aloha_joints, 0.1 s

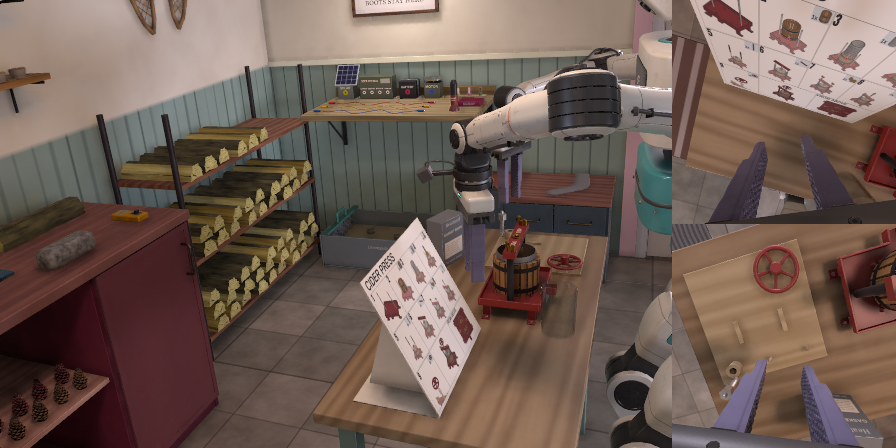R joints 70 67 -81 109 -100 84 73, 415 -328 831, -1 1 -100, 50 87 0, 42. L joints 113 49 -123 111 -81 70 -104, 430 241 886, 0 0 -100, 34 -94 0, 41. Torso joints 346. Base. Camera 266 1380 1445, 33 -87 -36, -94 -32 -9
[1.966, 0.855, -2.155, 1.929, -1.419, 1.223, -1.821, 0.32, 1.219, 1.161, -1.408, 1.909, -1.746, 1.465, 1.270, 0.33, 0.346, 0.000, 0.000, 0.000]

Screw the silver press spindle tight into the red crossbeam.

[1.966, 0.854, -2.155, 1.929, -1.418, 1.223, -1.821, 0.32, 1.189, 1.208, -1.411, 1.787, -1.747, 1.411, 0.987, 0.33, 0.346, 0.000, 0.000, 0.000]
